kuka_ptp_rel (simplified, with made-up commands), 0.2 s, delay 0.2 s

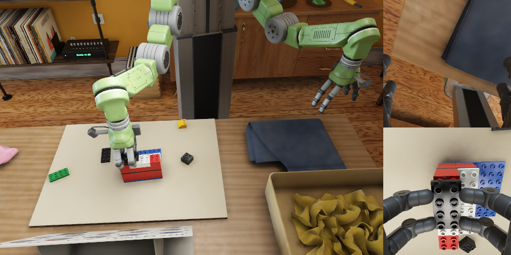R joints 27 -2 60 54 122 145 -78, 484 -404 115, 0 0 -100, -99 12 0, 26, tips 18 -21 130, 18 20 130, -18 21 130, -18 -21 130. L joints 21 -28 81 62 115 154 -164, 427 327 143, 0 0 -100, 20 -98 0, 126, tips 18 74 147, 18 -74 147, -18 -74 147, -18 74 147. Torso joints 732. Base. Camera 1099 -332 824, -69 15 -71, 23 97 -2

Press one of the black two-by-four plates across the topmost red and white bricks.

R: PTP_REL {A1 -0.05, A2 0.23, A3 -0.79, A4 0.06, A5 0.38, A6 -0.54, A7 0.48}
R: GRIP(11.2)
